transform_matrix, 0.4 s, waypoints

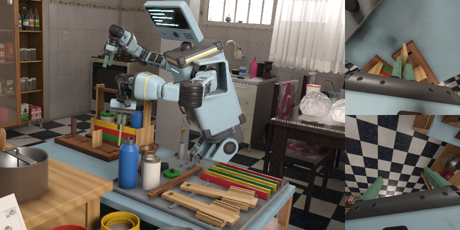R 490 -367 1137, 23 -8 -97, 33 94 0, 110. L 473 333 939, 5 -6 -100, 99 -15 6, 7. Base. Camera 658 1941 1397, -25 -94 -23, -97 23 7
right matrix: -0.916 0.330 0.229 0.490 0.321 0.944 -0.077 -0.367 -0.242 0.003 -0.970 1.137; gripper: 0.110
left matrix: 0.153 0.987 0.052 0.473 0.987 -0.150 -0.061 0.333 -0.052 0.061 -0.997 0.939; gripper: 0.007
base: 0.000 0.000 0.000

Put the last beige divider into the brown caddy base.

right matrix: -0.916 0.330 0.228 0.491 0.321 0.944 -0.076 -0.368 -0.240 0.003 -0.971 1.136
left matrix: 0.153 0.987 0.052 0.473 0.987 -0.150 -0.060 0.331 -0.051 0.061 -0.997 0.939; gripper: 0.000
base: -0.002 0.015 -0.035
